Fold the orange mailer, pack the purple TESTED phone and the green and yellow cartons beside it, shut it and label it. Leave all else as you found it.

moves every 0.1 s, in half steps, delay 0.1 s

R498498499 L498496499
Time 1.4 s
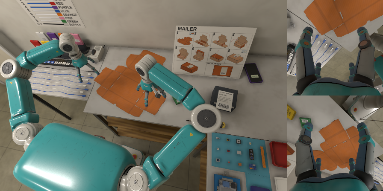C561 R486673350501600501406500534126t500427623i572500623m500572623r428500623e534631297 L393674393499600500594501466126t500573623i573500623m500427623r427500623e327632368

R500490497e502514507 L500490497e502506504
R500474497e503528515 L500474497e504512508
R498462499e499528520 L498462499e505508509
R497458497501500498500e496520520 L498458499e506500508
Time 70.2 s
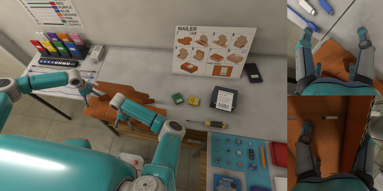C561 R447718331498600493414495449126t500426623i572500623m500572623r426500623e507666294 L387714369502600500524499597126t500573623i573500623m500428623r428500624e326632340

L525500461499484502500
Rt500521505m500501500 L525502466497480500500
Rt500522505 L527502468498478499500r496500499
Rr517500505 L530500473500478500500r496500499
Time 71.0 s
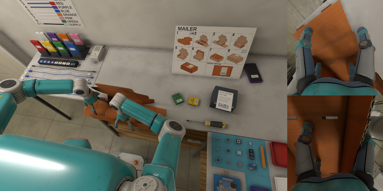C561 R447718331499600493414495449126t500426623i572500623m500573623r426500623e507666294 L399714356502600500492500600126t500573623i573500623m500428623r427500623e332635341

Rm500499500 L541504497499478502500
Ri501500500 L535504505500486500500
Rm500499500r518500505 L522502511
hold
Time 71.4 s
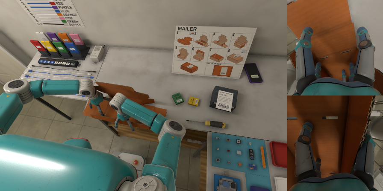C561 R447718331499600493414495449126t500427623i574500623m500573623r427500623e507666294 L406715357502600500482500598126t500573623i573500623m500428623r427500623e339638341

Ri499500500 L502494504
Rt500522506i498500501 L493470502r499500499e489476507
L485442496
Rr518500505 L471430481500496500500
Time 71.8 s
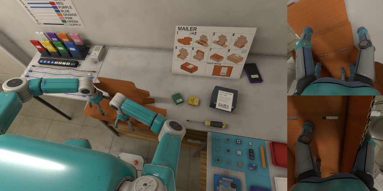C561 R447718331499600493414495450126t500427623i573500623m500572623r427500623e507666294 L405709356502600500482500598126t500573623i573500623m500428623r427500623e336633342

L460430467500488500500
Ri498500500 L449450452500476500500r499500500
L441474443499468502500r501500501
Rr518500505 L438490436497464500500
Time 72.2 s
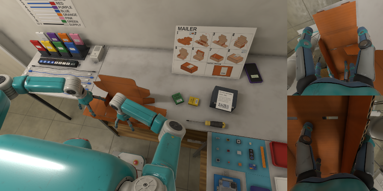C561 R447718331499600493414495450126t500427623i572500623m500572623r427500623e507666294 L394698346502600501466499594126t500573623i573500623m500428623r425500622e323627340

L439496429497466500500
L444504420499476502500
L452516417500488500500
Rt500521505 L465538427
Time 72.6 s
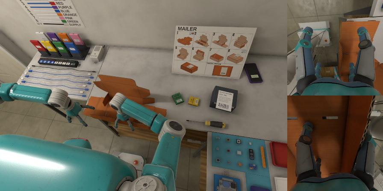C561 R447718331499600493414495450126t500427623i572500623m500573623r427500623e507666294 L382699329502600502449500586126t500573623i573500623m500428623r427500623e311628334

Ri500500501m500500501 L472556440
Ri501500501 L485566467
L496564489499500502500
L500540500
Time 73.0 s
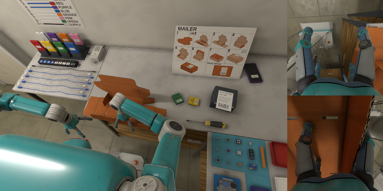C561 R447718331499600493414495450126t500427623i574500623m500574623r427500623e507666294 L378712320502600501449500586126t500573623i573500623m500428623r427500623e309637330

L502514501
Rt500520505i498500500m500498500
hold
Ri498500500
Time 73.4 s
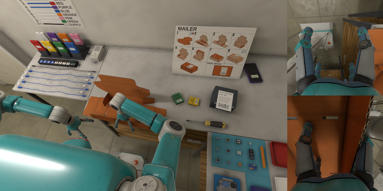C561 R447718331499600493414495450126t500427623i572500623m500572624r427500623e507666294 L378714320501600501449500586126t500573623i573500623m500428623r427500623e309638330

Rr519500505
L501500506
L502500507
hold
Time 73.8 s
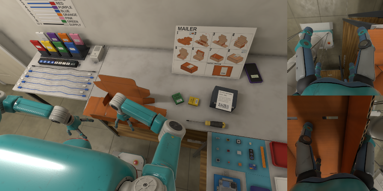C561 R447718331499600493414495450126t500427623i572500623m500572623r427500623e507666294 L378714320501600501449500586126t500573623i573500623m500428623r427500623e309638330

Rt500519505 L502498504
Ri501500500m500501500
hold
L501500508
L498502524
Ri499500500 L501502543
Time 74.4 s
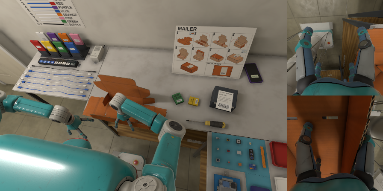C561 R447718331499600493414495450126t500427623i574500623m500573623r427500623e507666294 L378714322501600501449500586126t500573623i573500623m500428623r427500623e309638330

Rr519500506 L511502553
L524500556
Rt500518505i499500501m500499501 L539500553
L551500542
